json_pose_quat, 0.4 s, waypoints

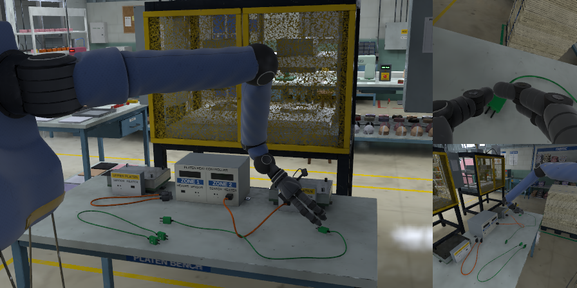R 707 -786 55, -16 -77 -62, -97 0 25, 16, tips 0 -28 177, 15 -6 164, -15 28 178. Base. Camera -834 -929 700, 92 30 -24, 31 -95 -3
{"arm": {"position": [0.707, -0.786, 0.055], "rotation": [0.379, 0.672, -0.598, 0.216], "gripper": 0.016, "thumb": [0.000, -0.028, 0.177], "index": [0.015, -0.006, 0.164], "middle": [-0.015, 0.028, 0.178]}, "base": [0.000, 0.000, 0.000]}

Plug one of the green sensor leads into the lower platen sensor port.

{"arm": {"gripper": 0.008, "index": [0.015, -0.023, 0.147]}}
